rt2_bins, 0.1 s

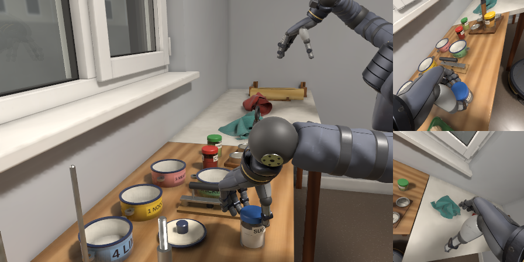R 431 -89 332, 0 0 -100, 100 0 0, 96, tips 15 -12 123, 21 106 124, 4 106 125, -13 107 122, -28 104 102. L 233 571 71, -8 -18 -98, -93 38 0, 50, tips 15 -14 124, 21 -80 126, 4 -79 126, -13 -79 122, -27 -88 110. Camera -39 1083 413, 60 -75 -28, -78 -62 -3

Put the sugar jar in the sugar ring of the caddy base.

0 128 128 128 128 128 128 0 128 128 128 128 128 128 128 128 128 128 128 128 128 128 128 128 128 128 128 128 128 140 128 127 128 128 129 128 128 125 127 128 129 128 128 128 128
